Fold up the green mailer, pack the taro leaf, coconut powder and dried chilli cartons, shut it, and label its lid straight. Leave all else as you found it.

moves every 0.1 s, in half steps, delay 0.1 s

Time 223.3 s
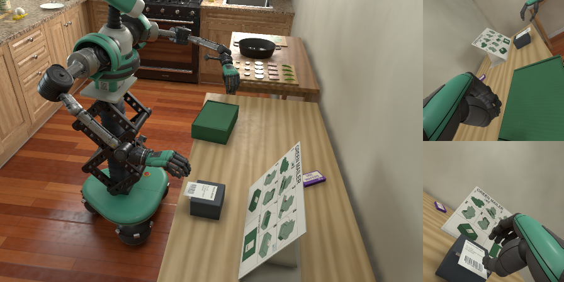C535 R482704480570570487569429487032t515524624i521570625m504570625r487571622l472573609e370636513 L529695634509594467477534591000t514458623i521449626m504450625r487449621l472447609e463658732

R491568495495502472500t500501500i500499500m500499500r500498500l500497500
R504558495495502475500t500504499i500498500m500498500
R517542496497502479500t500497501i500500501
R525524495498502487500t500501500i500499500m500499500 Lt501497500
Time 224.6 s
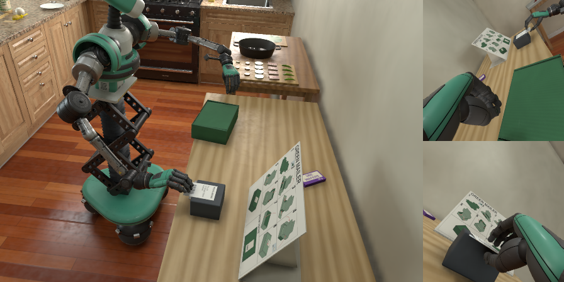C535 R487719478585550483549413490016t515532625i521564625m504563625r487562622l472565609e382658514 L529695634508594467477534591000t514458624i521448626m504450625r487449621l472447609e463658732

Rt500505500i500496500m500495500r500494500l500495500
Rt500505500i500496500m500495500r500494500l500495500
Rt500505500i500496500m500495500r500494500l500495500
Rt500506500i500496500m500495500r500495500l500495500
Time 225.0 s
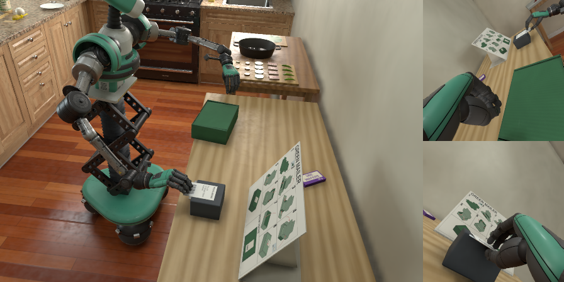C535 R487719478585550483549413490005t515538625i521559625m504557625r487555622l472559609e382658514 L529695634508594467477534591000t514458624i521448626m504450625r487449621l472447609e463658732

Ri500495500m500499500l500495500
Rt500503499i500495500m500500499r500499499 L500500500
Ri500495500
Rt500508497i500498499m500496499r501497499l500498500
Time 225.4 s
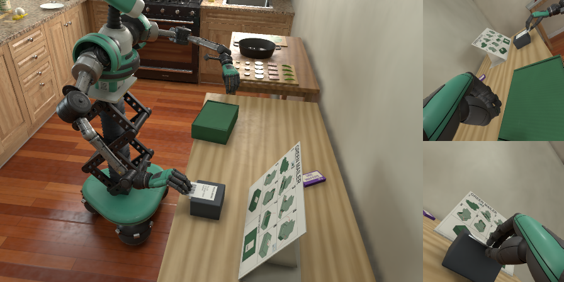C535 R487718478585550483549413491002t515539625i521555626m504556626r487554622l472553609e382658514 L529695634509594467477534591000t514458624i521448626m504450625r487449621l472447609e463658732

Rt501514496i499496498m500495499r501497499
Rt501519493i499494496m500494498
Rt501516494i499493497r500496498 Lt501498499
Ri500492497m501493497
